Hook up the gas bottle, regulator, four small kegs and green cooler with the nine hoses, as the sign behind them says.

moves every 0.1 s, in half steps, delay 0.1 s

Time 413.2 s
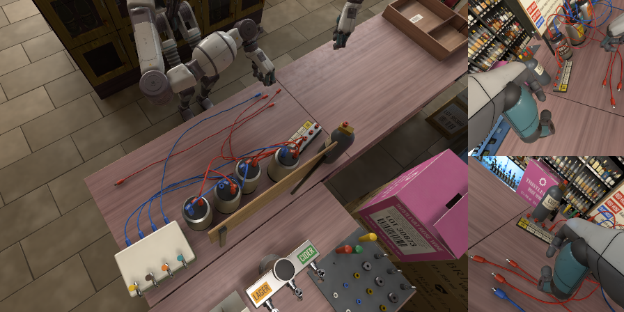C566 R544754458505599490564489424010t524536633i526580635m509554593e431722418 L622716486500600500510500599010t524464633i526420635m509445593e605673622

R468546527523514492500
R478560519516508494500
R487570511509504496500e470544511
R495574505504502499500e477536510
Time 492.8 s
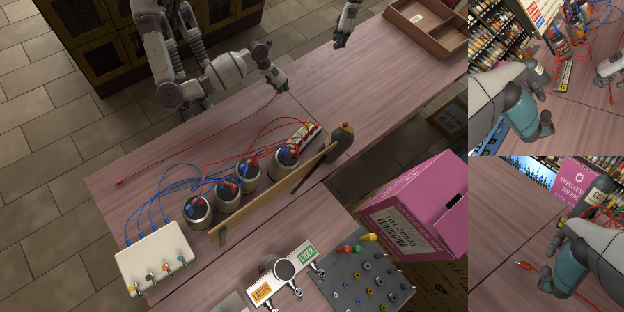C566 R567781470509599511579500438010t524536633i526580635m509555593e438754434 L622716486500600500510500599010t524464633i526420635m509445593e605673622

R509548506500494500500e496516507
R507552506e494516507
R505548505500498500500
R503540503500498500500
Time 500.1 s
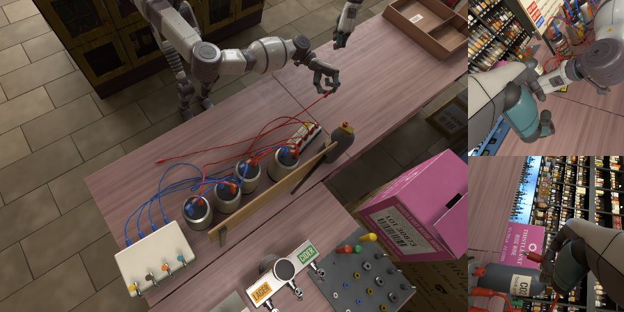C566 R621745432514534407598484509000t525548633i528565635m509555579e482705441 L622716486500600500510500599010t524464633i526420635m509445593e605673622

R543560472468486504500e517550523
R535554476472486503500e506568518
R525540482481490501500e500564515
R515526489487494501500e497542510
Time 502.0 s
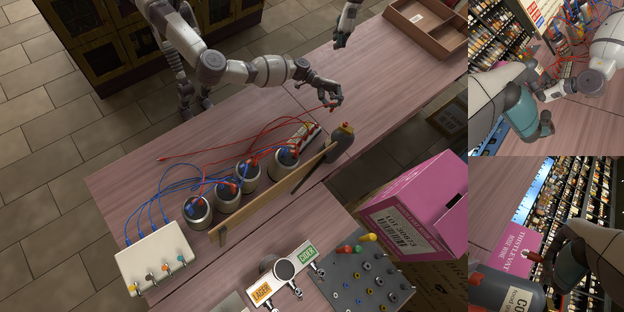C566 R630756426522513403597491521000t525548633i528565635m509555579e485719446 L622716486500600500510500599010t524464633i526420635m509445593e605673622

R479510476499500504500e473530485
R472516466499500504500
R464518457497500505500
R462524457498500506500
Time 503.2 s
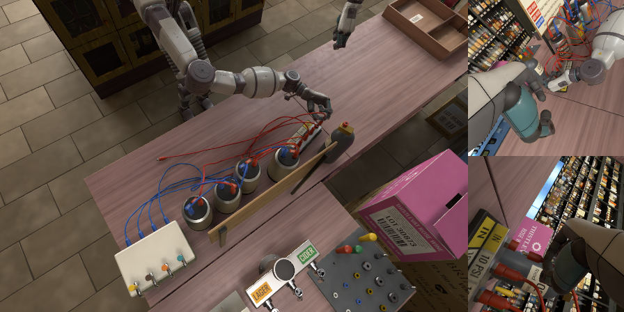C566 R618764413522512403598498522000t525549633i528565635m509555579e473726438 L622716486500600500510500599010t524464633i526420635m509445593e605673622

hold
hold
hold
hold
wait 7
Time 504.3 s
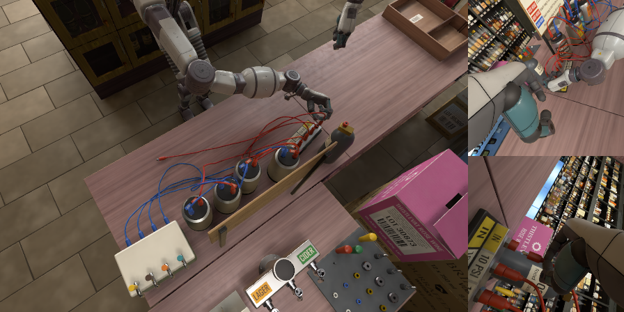C566 R618764413522512403598498522000t525549633i528565635m509555579e473726438 L622716486500600500510500599010t524464633i526420635m509445593e605673622

hold
hold
hold
hold
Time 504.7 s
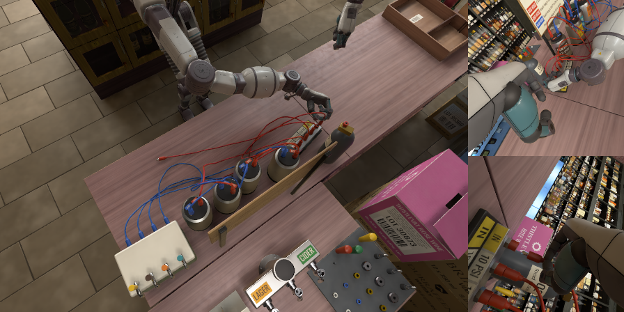C566 R618764413522512403598498522000t525549633i528565635m509555579e473726438 L622716486500600500510500599010t524464633i526420635m509445593e605673622

hold
R499500502
R501504502e504496501
R501508504
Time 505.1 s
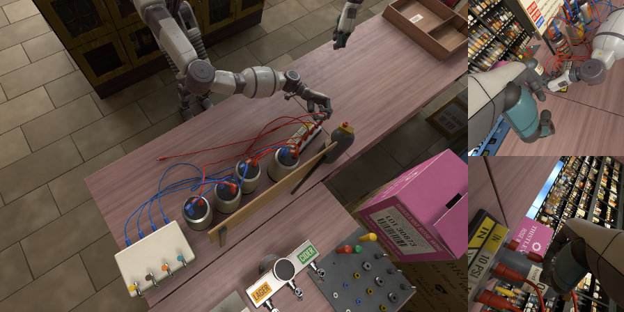C566 R618764413522512403598498522000t525549633i528565635m509555579e473726438 L622716486500600500510500599010t524464633i526420635m509445593e605673622

R501510504
R501512504
R501510502
R501508502
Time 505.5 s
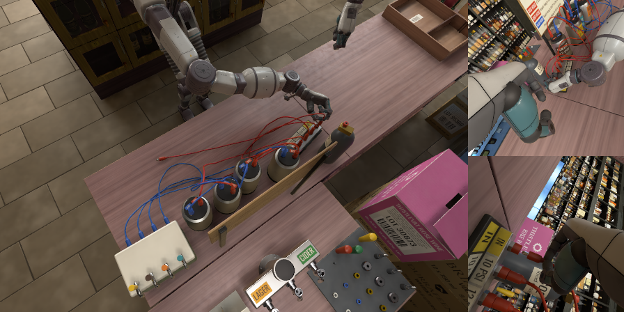C566 R618767414522513403598498521000t525549633i528565635m509555579e474726439 L622716486500600500510500599010t524464633i526420635m509445593e605673622

R499508502
R500508500
R500510500
R500514500
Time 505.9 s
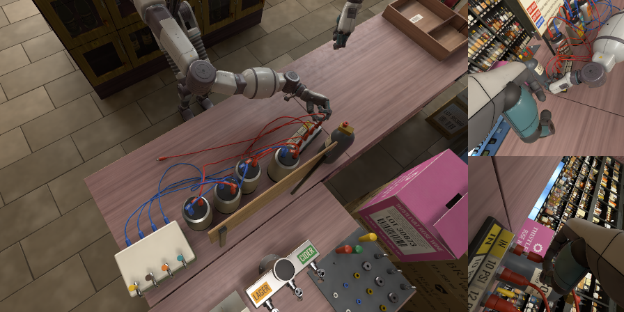C566 R618767414522512403598498522000t525549633i528565635m509555579e474727439 L622716486500600500510500599010t524464633i526420635m509445593e605673622

R500518500
R501500498
Ri504483489
hold
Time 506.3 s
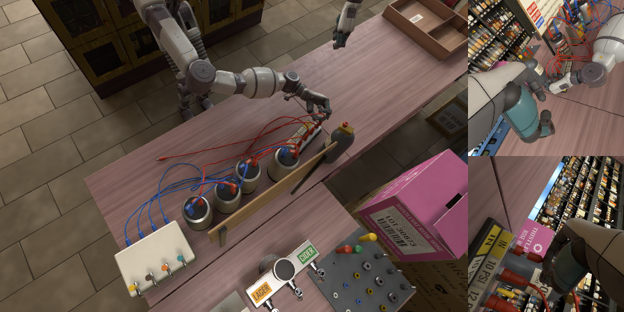C566 R618767414522513403598498522000t525549633i528565635m509555579e474727440 L622716486500600500510500599010t524464633i526420635m509445593e605673622

hold
hold
hold
R500500500
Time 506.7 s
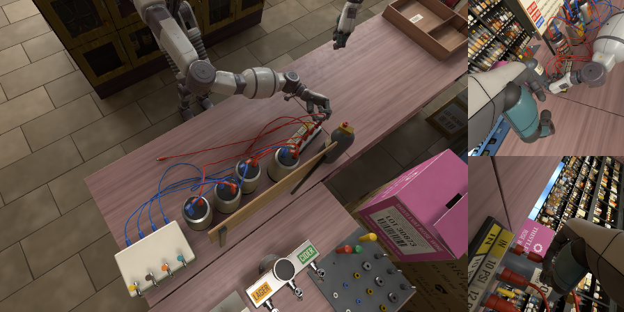C566 R618767414522513403598498522000t525549633i528565635m509555579e473727439 L622716486500600500510500599010t524464633i526420635m509445593e605673622

R500496500
R500492500
R500490500
hold
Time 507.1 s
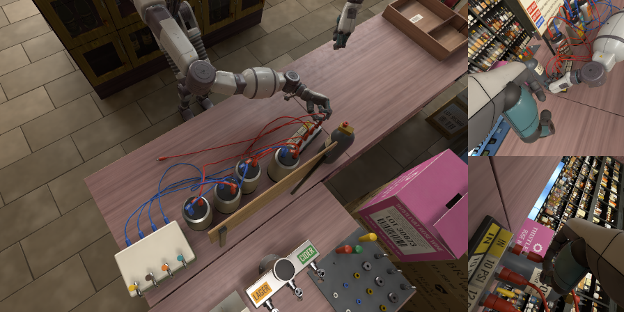C566 R618766414522513403598498522000t525549633i528565635m509555579e473727439 L622716486500600500510500599010t524464633i526420635m509445593e605673622

hold
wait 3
R497502503
R497506503
R498508501
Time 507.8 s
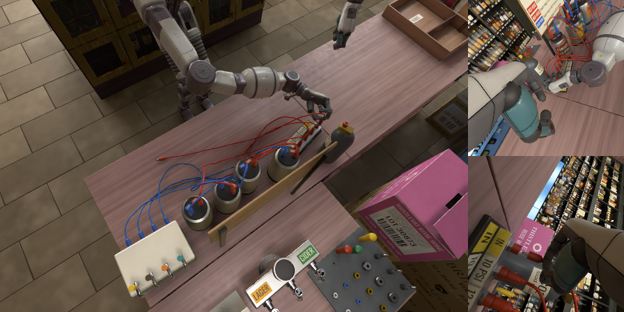C566 R618766414522512403598498522000t525549633i528565635m509555579e473727439 L622716486500600500510500599010t524464633i526420635m509445593e605673622

R498508499
R498508499
R500510500
R500512500
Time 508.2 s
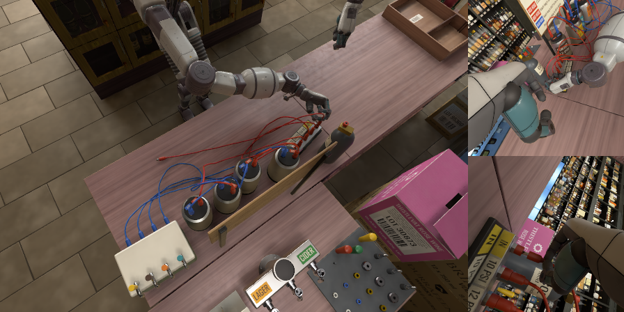C566 R618768415522512403598498522000t525549633i528565635m509555579e473728439 L622716486500600500510500599010t524464633i526420635m509445593e605673622

R499514502
R500516500
hold
R500510500
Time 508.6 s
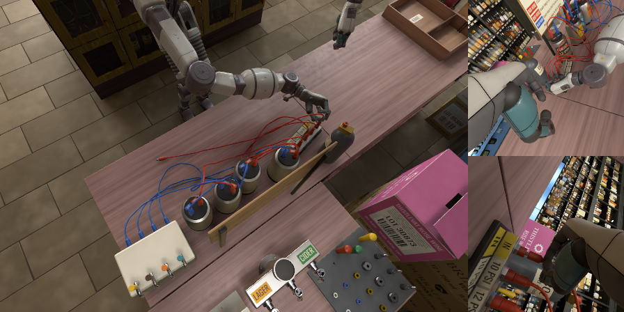C566 R618769415522512403598498522000t525549633i528565635m509555579e473729440 L622716486500600500510500599010t524464633i526420635m509445593e605673622

R500500500
hold
hold
hold
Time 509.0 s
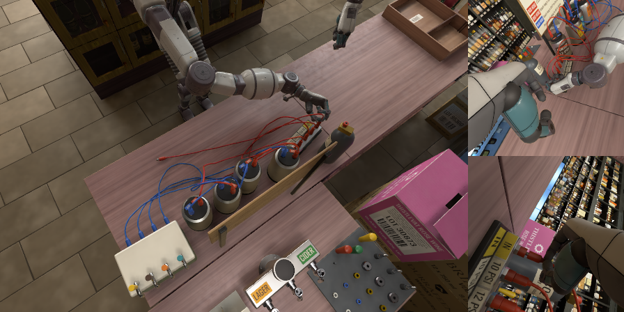C566 R618769415522513403598498522000t525549633i528565635m509555579e473729440 L622716486500600500510500599010t524464633i526420635m509445593e605673622

hold
hold
R502506499
R503514497
R501522496
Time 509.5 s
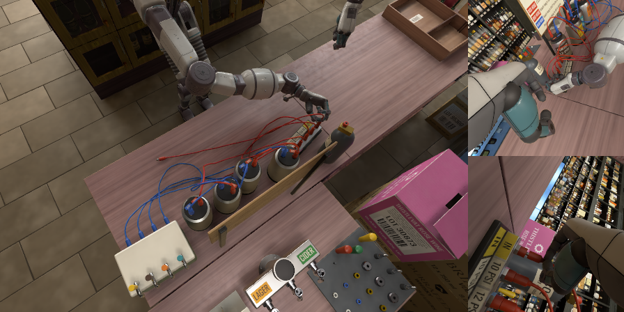C566 R618769415522512403598498522000t525549633i528565635m509555579e473729440 L622716486500600500510500599010t524464633i526420635m509445593e605673622

R501530498
R501538498
R502540499
R502544499
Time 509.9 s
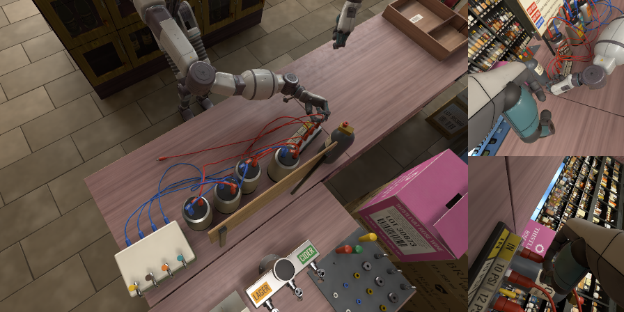C566 R618771415522512403598498522000t525549633i528565635m509555579e473731441 L622715486501600500510500599010t524464633i526420635m509445593e605673622

hold
R503536497
R501526496
R501514496
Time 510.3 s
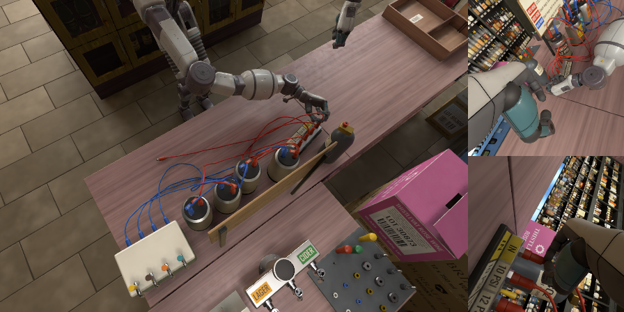C566 R618772415522512403598498522000t521549633i528565635m509555579e473732441 L621715486501600499510500599010t524464633i526420635m509445593e605673622

R501504496e501492498
R501504496
R501504496
hold
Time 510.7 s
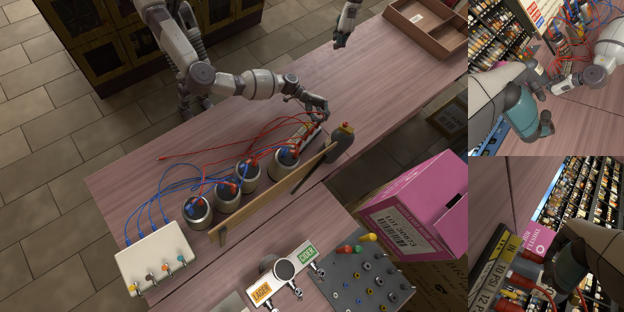C566 R618772415522513403598498522000t522549633i528565635m509555579e473730440 L622716486500600500510500599010t524464633i526420635m509445593e605673622

hold
hold
hold
R501504498
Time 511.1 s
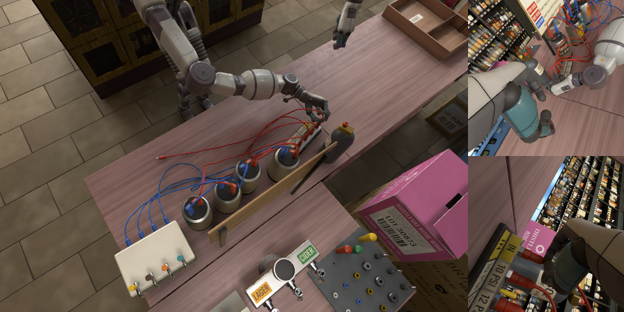C566 R618772415522513403598498522000t522549633i528565635m509555579e473731441 L622716486500600500510500599010t524464633i526420635m509445593e605673622

R500502500t505514491i503487491m500500502
R499502504t503502497i500500497m500499507
R498500508t503490501i499512500m500499511
R495498519t502488502i498515501m499501509
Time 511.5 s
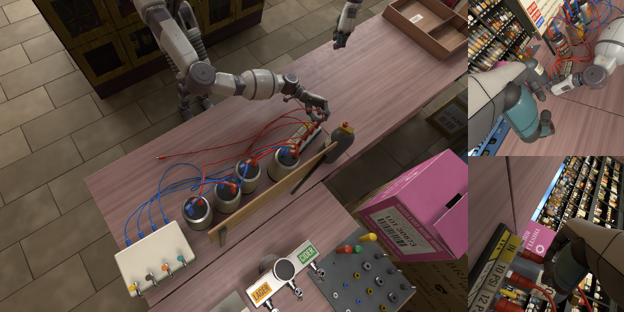C566 R618772415522513403598498522000t522548633i528565634m509555582e473731441 L622716486500600500510500599010t524464633i526420635m509445593e605673622

R493496535t502489501i498513502m500500503
R488486553t500495500i499505501m500500504
R485478564t500499499e502494499
R483472572i500499500e504490499
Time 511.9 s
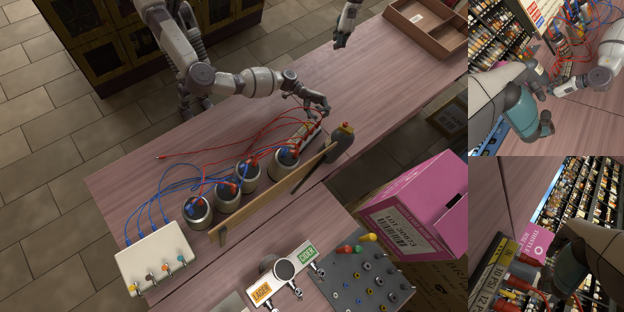C566 R616770422522513403598498522012t524536634i526581635m509555590e473731440 L622716486500600500510500599010t524464633i526420635m509445593e605673622

R483470572e506492502
R485472564e507496504
R489478549e507496504
R493490527
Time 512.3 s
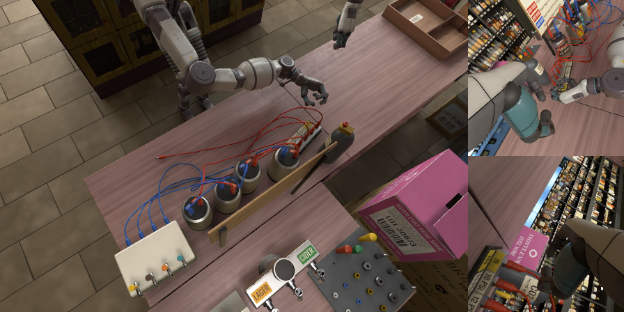C566 R613764436522513403598498522011t524536633i526580635m509555593e473730440 L622716486500600500510500599010t524464633i526420635m509445593e605673622

hold
hold
hold
R493492496502500499500
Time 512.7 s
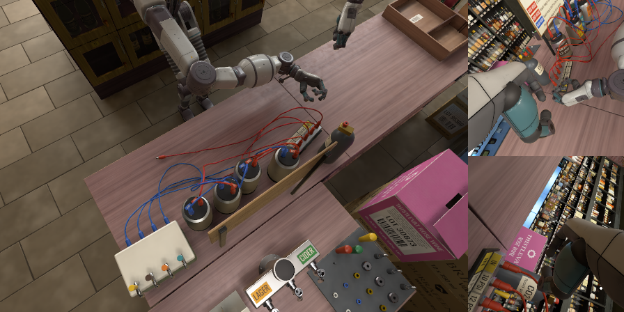C566 R612763440522512403598498522011t524536633i526580635m509555593e474729441 L622716486500600500510500599010t524464633i526420635m509445593e605673622

R483482494506502500500
R465466483510502501500
R449452472514504502500e455472459
R433438462518504501500e441464449
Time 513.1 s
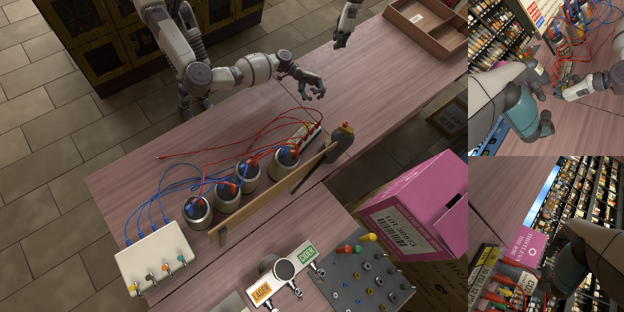C566 R607758438521518404598497521011t524536633i526580635m509555593e470728438 L622716486500600500510500599010t524464633i526420635m509445593e605673622

R424432459520506501500e431462447
R419428454522506502500e425462447
R419428454523506500500e422458451
R419428454523506500500
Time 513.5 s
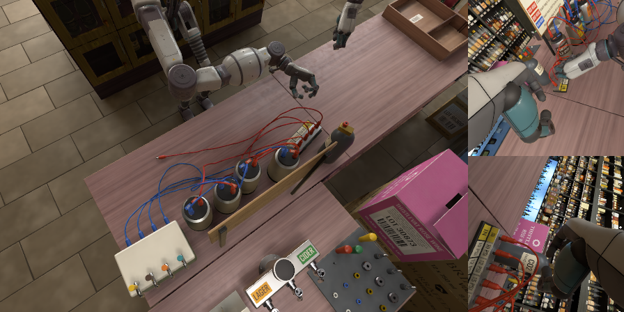C566 R591745430518532407598495517011t524536633i526580635m509555593e456721427 L622716486500600500510500599010t524464633i526420635m509445593e605673622

R419430454522506502500
R418436452522506502500
R414444451522508502500e414466467
R408458447522508502500e408470472
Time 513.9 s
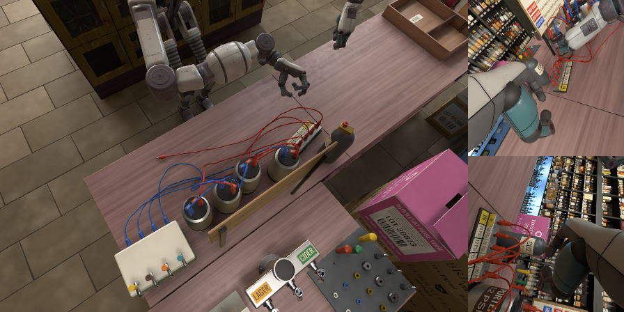C566 R574732421515546413599492512011t524536633i526580635m509555593e439713418 L622716486500600500510500599010t524464633i526420635m509445593e605673622

R405466446522506502500e399474476
R401474443524506502500e393480480
R399476443524506502500e392480484
R401478443522506502500e393482491
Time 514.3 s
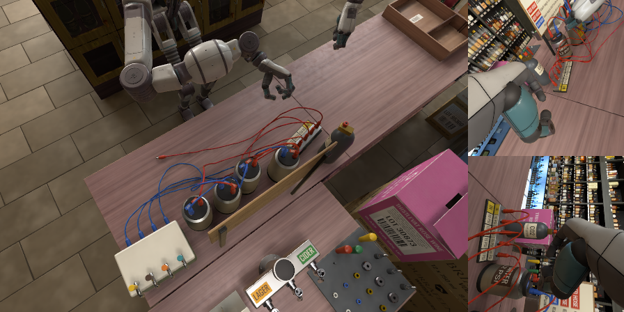C566 R551725409511562422599491507011t524536633i526580635m509555593e413707413 L622716486500600500510500599010t524464633i526420635m509445593e605673622

R401480443522506502500e391484496
R401478443523506500500e396480502
R401482443524506502500e393480505
R401482443524506502500e398480511
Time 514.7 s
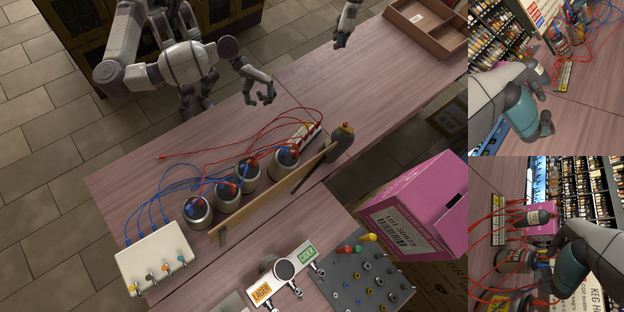C566 R533721399508572431600491502011t524536633i526580635m509555593e396704413 L622716486500600500510500599010t524464633i526420635m509445593e605673622

R402482441522506502500e401482515
R401490443522506502500e406486519
R402492441522506502500e410488522
R401492443522506502500e413488525
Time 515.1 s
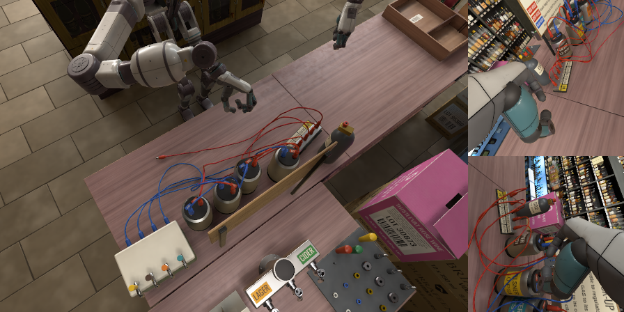C566 R512719388505582443600491497011t524536633i526580635m509555593e375701416 L622716486500600500510500599010t524464633i526420635m509445593e605673622

R399492443524506502500e421486527
R399494443524506502500
R402496441522506502500
R402496441522506502500
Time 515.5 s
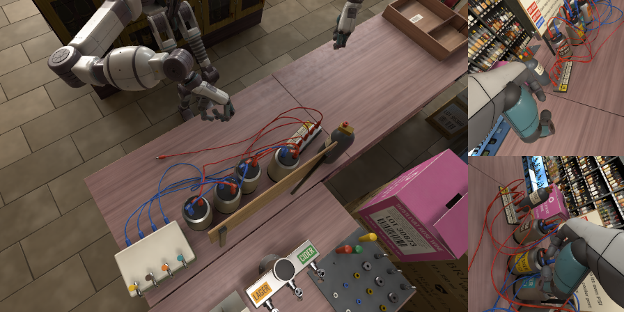C566 R490718377503590457599493492011t524536633i526580635m509555593e358698422 L622716486500600500510500599010t524464633i526420635m509445593e605673622

R402494441522506502500
R399494443522506502500
R399496443522506502500e459490522
R399494443522506502500e464486520
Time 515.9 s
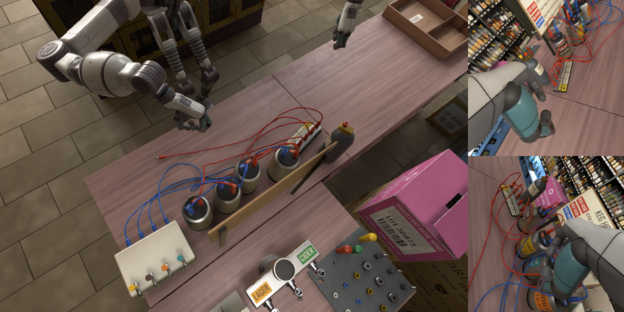C566 R469717366501596472599495487011t524536633i526580635m509555593e346698427 L622716486500600500510500599010t524464633i526420635m509445593e605673622

R402494441522506502500
R402496441522506502500
R403494444522506502500
R410498448520506501500
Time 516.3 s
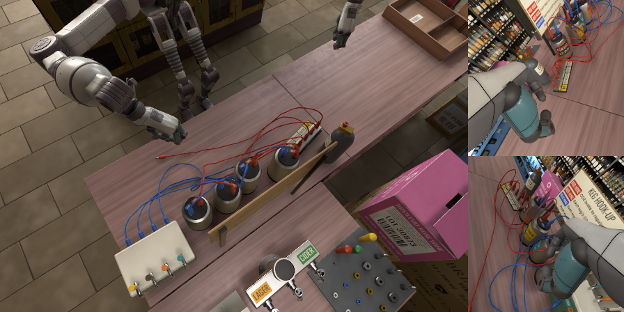C566 R446716354501599490598497482011t524536633i526580635m509555593e339696431 L622716486500600500510500599010t524464633i526420635m509445593e605673622

R423496455518504503500
R446498469512502503500e502490499
R468498481508502502500e502492499
R486498490
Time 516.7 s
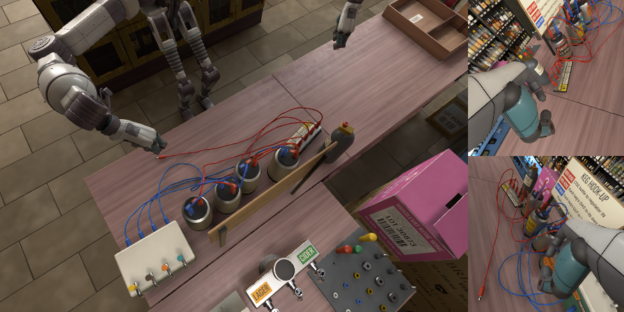C566 R434715348501600499598499480011t524536633i526580635m509555593e339695431 L622716486500600500510500599010t524464633i526420635m509445593e605673622

hold
hold
hold
hold
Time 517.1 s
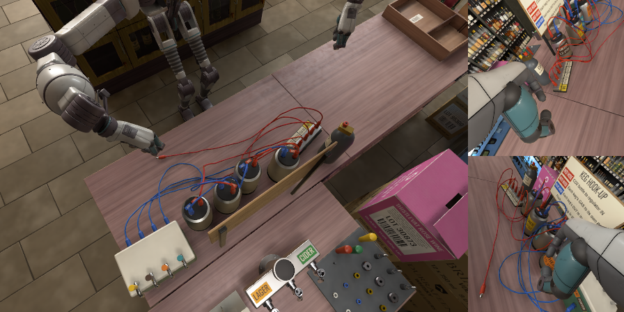C566 R433715347500600500598500480011t524536633i526580635m509555593e340695431 L622716486500600500510500599010t524464633i526420635m509445593e605673622

B500497500
B500492500
B500485500
B500479500
B500474500
